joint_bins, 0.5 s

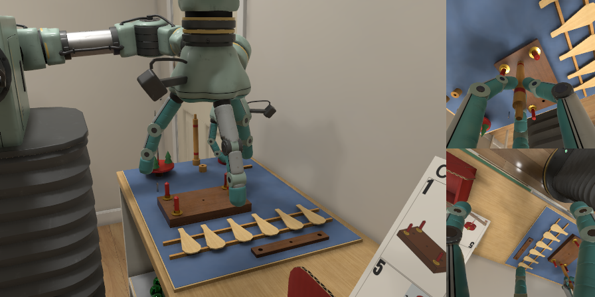R joints -5 124 7 123 -86 87 96, 336 -400 270, 0 0 -100, 0 100 0, 142, tips 0 -82 147, 71 41 147, -71 41 147. L joints 95 5 -99 77 -115 101 -50, 527 -36 133, 1 1 -100, 0 -100 -1, 10, tips 0 12 146, 12 -6 146, -12 -7 146. Torso joints 368. Base. Camera 179 -814 447, 37 87 -32, 92 -39 0

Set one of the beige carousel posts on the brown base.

128 128 128 128 128 128 128 255 128 128 128 128 128 128 128 128 128 128 128 128 127 128 128 127 0 128 128 128 128 128 128 128 128 128 128 128 128 128
